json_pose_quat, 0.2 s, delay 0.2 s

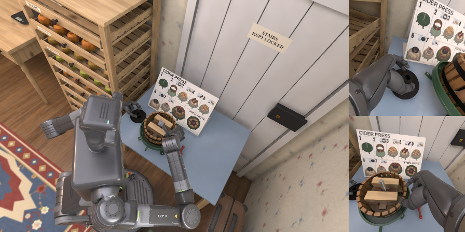R 336 164 210, -23 43 -87, 88 47 0, 26, tips 15 18 125, 15 75 125, 6 43 74, -10 40 66, -21 39 60. L 178 427 48, 72 -40 -57, -49 -87 -1, 48, tips 15 -16 124, 24 -79 125, 6 -79 125, -10 -40 66, -21 -39 59. Base. Camera 124 -355 1225, 21 51 -83, 97 -19 13
{"right": {"position": [0.336, 0.164, 0.210], "rotation": [0.216, -0.498, -0.830, -0.129], "gripper": 0.026, "thumb": [0.015, 0.018, 0.125], "index": [0.015, 0.075, 0.125], "middle": [0.006, 0.043, 0.074], "ring": [-0.010, 0.040, 0.066], "little": [-0.021, 0.039, 0.060]}, "left": {"position": [0.178, 0.427, 0.048], "rotation": [0.115, 0.857, -0.227, 0.448], "gripper": 0.048, "thumb": [0.015, -0.016, 0.124], "index": [0.024, -0.079, 0.125], "middle": [0.006, -0.079, 0.125], "ring": [-0.010, -0.040, 0.066], "little": [-0.021, -0.039, 0.059]}, "base": [0.000, 0.000, 0.000]}

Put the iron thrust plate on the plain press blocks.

{"right": {"position": [0.388, 0.101, 0.225], "rotation": [0.195, -0.637, -0.726, -0.173], "middle": [0.006, 0.044, 0.074]}, "left": {"position": [0.178, 0.427, 0.031], "rotation": [0.115, 0.858, -0.226, 0.447], "gripper": 0.050, "thumb": [0.015, -0.014, 0.124], "index": [0.024, -0.080, 0.125], "middle": [0.006, -0.080, 0.125]}}
